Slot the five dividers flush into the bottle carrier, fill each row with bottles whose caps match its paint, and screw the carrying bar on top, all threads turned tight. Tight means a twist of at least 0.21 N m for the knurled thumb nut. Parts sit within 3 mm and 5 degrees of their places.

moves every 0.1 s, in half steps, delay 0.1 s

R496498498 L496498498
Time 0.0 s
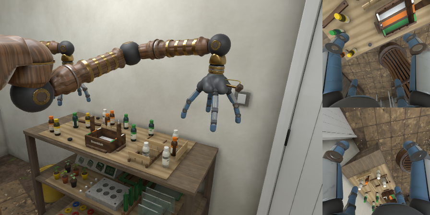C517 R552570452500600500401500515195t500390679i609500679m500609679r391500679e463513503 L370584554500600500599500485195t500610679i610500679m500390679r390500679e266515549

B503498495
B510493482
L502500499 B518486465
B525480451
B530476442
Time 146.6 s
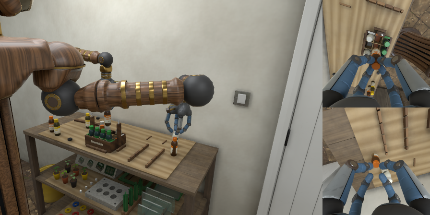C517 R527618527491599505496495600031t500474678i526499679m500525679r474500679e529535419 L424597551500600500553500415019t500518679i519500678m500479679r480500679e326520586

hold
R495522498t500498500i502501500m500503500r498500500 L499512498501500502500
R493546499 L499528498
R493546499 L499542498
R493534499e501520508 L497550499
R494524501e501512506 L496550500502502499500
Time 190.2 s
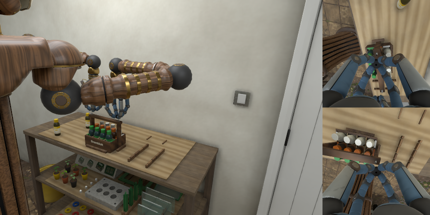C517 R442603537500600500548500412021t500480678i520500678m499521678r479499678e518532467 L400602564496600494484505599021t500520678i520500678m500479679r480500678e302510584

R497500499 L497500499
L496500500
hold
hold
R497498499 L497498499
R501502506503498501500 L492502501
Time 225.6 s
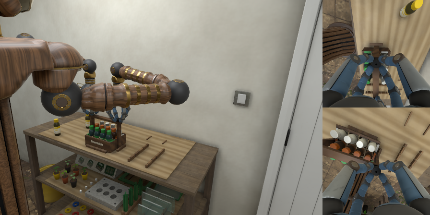C517 R443609541500600500561500421030t500476680i525500679m500525680r476500680e518549470 L396609566500600500469500595029t500523679i524500680m500475679r475500679e297510583

R499500498502544499500t500512492i481499488m500482489r519500488e500498500 L498502496500544500500t500491494i487501492m500510493r510500493
R499498498500574500500t500517490i475500485m500476486r525500485 L499502498500574500500t500484491i478501487m500519488r520500488
R499498498500566500500 L499500498500566500500t500480489i473501484m501525485r526500484
R498496496500544500500t500515491i477499486e502496499 L498498496500544500500
R498496496500532500500 L498498496500534500500t500483490
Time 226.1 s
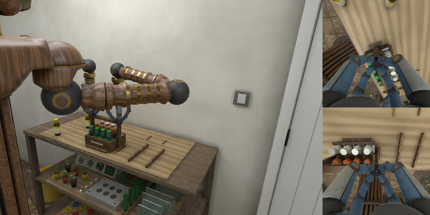C517 R443609541500600500524500403022t500480678i521501678m499521678r480500678e518549470 L396609567501600500511500599022t500520679i521500679m500478678r479499679e296513584

R498496496500530500500m501478487 L498498496500530500500m499524486r524502486
R499496498500530500500 L498498496500530500500
R499496498500528500500 L498498496500530500500t500484492i476500487m499522488r521502488
R498496496500530500500 L498498496500530500500t500487493i480499489m499518490r518502490
R498496496500530500500 L498498496500530500500t500485491i477499487m499520488r520502488
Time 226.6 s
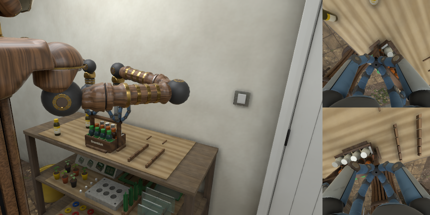C517 R443609541500600500494500400021t500480678i521501678m499521678r479499678e518549470 L396609567500600500540500591022t500520679i521500679m501478678r479499678e296515584

R499496498500530500500e499492503 L498498496500530500500t500486492i480499489m499518490r518502490
R499496498500530500500 L498498496500530500500t500485491i477499487m499520488r520502488
R498496496500530500500 L498498496500530500500t500486493i480499489m499518491r518502491
R498496496500530500500 L499498498500530500500t500484492i477499487m499520489r520502489
R498496496499530498500 L498498496500530500500t500482490i474499485m499523487r523502487
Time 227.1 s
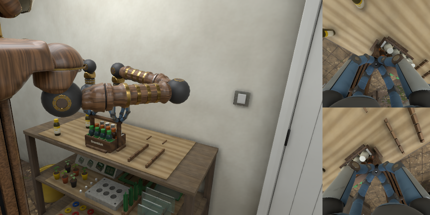C517 R443609541500600500464500407021t500480678i521501678m499521678r479499678e518548470 L396609566500600500566500576022t500520679i521500679m501478678r479500678e295517585

R497496497499530498500 L498498496500530500500t500485492i478500488m499520489r520502489
R497496499500530500500i477498487m502478488r524501486 L498498496500530500500t500486492i479500488m499519489r519502489
R499496498500530500500 L498498496500530500500t500484491i477499487m499521488r521502488
R498496496502530499500 L498498496500530500500t500482490i474499485m499523486r523502486
R498496496502530499500 L499498498500530500500m499524486r524502486
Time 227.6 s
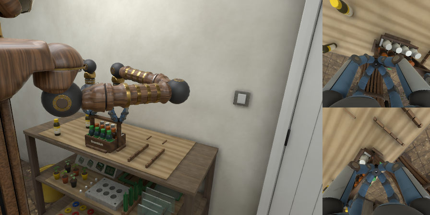C517 R443609541500600500439500421022t500480678i521501678m499521678r480500678e518548470 L396609566500600500585500553022t500520679i521500679m500478678r479500679e295519585

R499496498500530500500e499494503 L498498496500530500500
R499496498500536500500 L497498497500536500500
R499496498500558500500 L497498497500558500500
R499496498500578500500e499500503 L497498499498578501500
R498496496500566500500 L497498499498566501500
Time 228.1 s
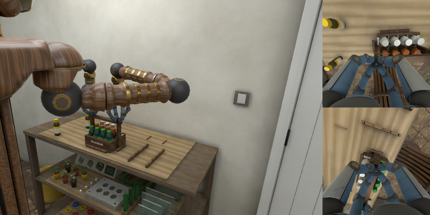C517 R443609541500600500417500444022t500479678i521500678m500521678r480500678e518547470 L396609566500600500597500524022t500520679i521500679m500479678r479500678e295521586

R498498496500542500500 L497498497500544500500
R499496498500532500500 L497498497500532500500
R499496498500530500500 L497498499500530500500
R498498496500530500500e499492503 L497498499500530500500
R498496496500530500500 L497498499500530500500
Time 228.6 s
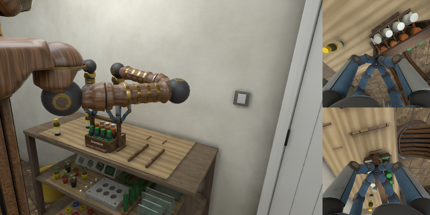C517 R443609541500600500400500492022t500480678i521500678m500521678r480500678e518548470 L396609566500600499596500473022t500520679i521500679m500479678r479500678e295524587

R499496498499540498500 L497498499500540500500
R499498498500564500500 L499498498501564502500
R498496496500584500500i477498486 L497498499501582502500
R498496496500590500500e499496503 L497498499500590500500
R497498499500590500500 L497498499500592500500
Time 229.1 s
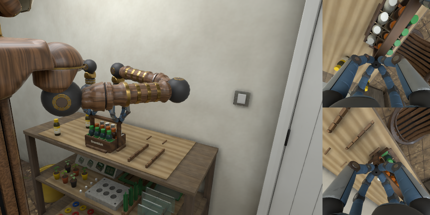C517 R443609541500600500411500546022t500480678i521500678m499521678r480500678e518547470 L396609566499600499567500426022t500520679i520500679m500479678r479500678e295527587

R497498499500590500500e500496504 L497498499500590500500
R498496496500592500500 L497498499500590500500
R498498496500592500500e498496501 L497498499502592499500
R499498498500590500500 L499498498502592499500
R499496498500590500500e497496503 L499498498500590500500
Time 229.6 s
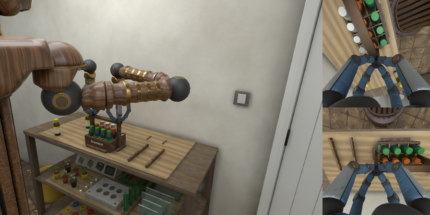C517 R443609541500600500480500598021t500480678i521500678m500521678r480500678e518545470 L396609566500600500484500401022t500520679i521500679m500479678r479500678e294531588

R499498498500592500500 L499498498501590502500
R497498499500582500500e499498503 L499498498501582502500
R498496496500556500500 L499498498500558500500
R498498496500536500500 L499498498500536500500
R497498499500530500500 L499498498502530499500
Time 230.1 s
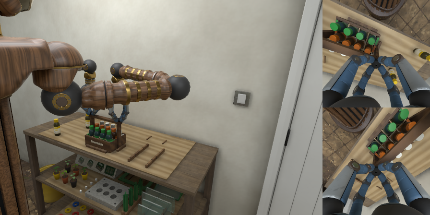C517 R443609541500600500551500586022t500479678i521500678m500521678r480500678e518544470 L396609566499600500422499437022t500520679i520500679m500479678r479500679e294534588

R499496498501530502500e498496501 L499498498502530499500t500485492i479499489m499518490r518503490
R499498498501530502500 L499498498500530500500t500486492i480499489
R497498499500530500500 L500498500500530500500t500484491i477499487m499520489r521503488
R497498499500530500500 L500498500500530500500t500482490i474500485m500523487r524503486
R499498498500530500500 L499498498500530500500m500523486
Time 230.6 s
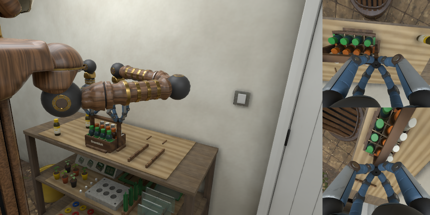C517 R443609541500600500577500564021t500480678i521500678m499521678r480500678e518543470 L396609566500600500406500466022t500520679i521499679m500479678r479500679e294535588

R499498498500530500500 L499498498502530499500
R497498499500530500500 L499498498502530499500
R497498497500530500500 L499498498500530500500t501485492i479500488m499519490r519503489
R499498498500530500500e502498499 L499498498500530500500t501487493i481500490m499516492r517503491
R499498498500526500500 L499498498500526500500
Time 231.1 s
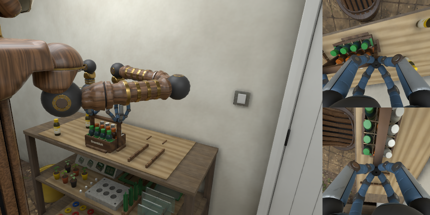C517 R443609541500600500592500539021t500480678i521500678m500521678r480500678e518543470 L396609566500600500400500495022t500520679i521500679m500479678r479500679e294536588

R498498496500516500500 L499500498502514499500m500516491
R499498498500492500500t500515492i476498486r524499486 L499498498500492500500
hold
hold
hold
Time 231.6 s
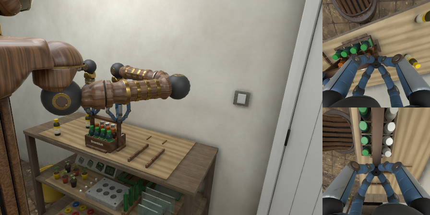C517 R443609541500600499595500532021t500479678i520500678m499520678r480498678e518543470 L396609566499600500400499503022t500520679i521500679m500479678r479500679e294536588

hold
R498496496t500509496i487498493m501488494r514501493 L499496498t500492496i489499494m499509495r509502495
R497494497t500501500i499500500m500499500r501500500 L499494498t500499500i499500500m500501500r501500500
R497494497502500499500t500499500i501500500m500501500r499500500 L499494498501500497500t500501500i501500500m500499500r499500500
R498494496502492499500t500499499i501500499m500501499r499500499 L499496498501494497500t500501500i501500500m500499500r499500500
R498496496500460500500t500498499i501500499m500501499r499500499 L498496496500460500500t500501499i501500499m500498499r498500499
R499498498500426500500t500497499i502500499m500502499r498500499e499506503 L499498498500426500500t500502499i502500499m500498499r497500499
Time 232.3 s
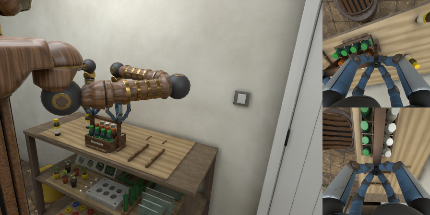C517 R443609541500600500592500539026t500478678i523501679m498523679r477499679e518542470 L396609566500600500400501496026t500523680i523500680m501477679r477500679e294536588

R499498498500412500500t500494500i507499500m501506500r493500500 L499500498500412500500t500508499i508500499m500492500r493500500
R499498498500410500500m502506500r494501500e499508503 L499498498500410500500t500507500i507500500m500494501
R499500498500410500500t500496501r495501501 L499498498500410500500m499496501
R499498498500410500500i502500501e499506503 L499498498500410500500t500501500i501500500
R499498498500410500500 L499498498500410500500
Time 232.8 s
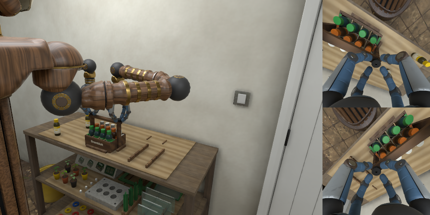C517 R443609541500600500531500595039t500471678i529500678m500529678r471500679e518544470 L396609566500600500437500422040t500530679i530500679m500470679r470500679e294532588

R499498498500412500500 L498498496500410500500
R499500498500412500500e496506506 L498500496500410500500
R499500498500410500500 L499498498500410500500
R497498499500410500500e498502505 L499498498500410500500
R497498499500410500500 L499498498500412500500
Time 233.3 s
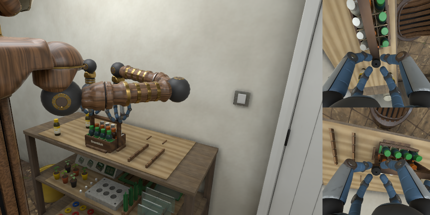C517 R443609541499600500447500585040t500471679i530500679m500530678r471500679e518546470 L396609566499600500521500402040t500530679i530500679m500470679r470500679e295528587

R498498496500410500500 L499498498502412499500
R498500496500410500500e499502503 L499498498502410499500
R499500498502410499500 L499498498500410500500
R499498498502410499500 L497498499499410498500
R499498498500410500500e499504503 L499498498499410498500
